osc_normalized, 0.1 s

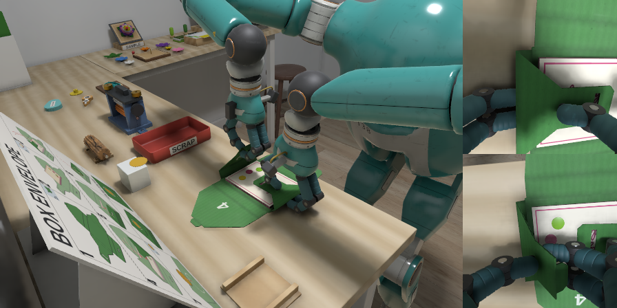R 446 -145 51, 2 -8 -100, 2 100 -7, 2, tips 0 -10 128, 12 8 130, -12 9 131. L 450 -23 4, 1 -20 -98, 0 -98 20, 31, tips 0 24 126, 12 -25 130, -12 -25 130. Base. Camera 844 329 436, -52 -68 -53, -77 64 -7

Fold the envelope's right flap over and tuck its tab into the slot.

[0.000, 0.000, 0.000, 0.000, 0.000, 0.000, 0.92, 0.000, -0.007, 0.000, 0.000, 0.006, 0.000, 0.000, 0.006, 0.000, 0.000, 0.000, 0.000, 0.000, 0.000, 0.000, 0.56, 0.000, 0.000, 0.000, 0.000, 0.000, 0.000, 0.000, 0.000, 0.000, 0.000, 0.000, 0.000]
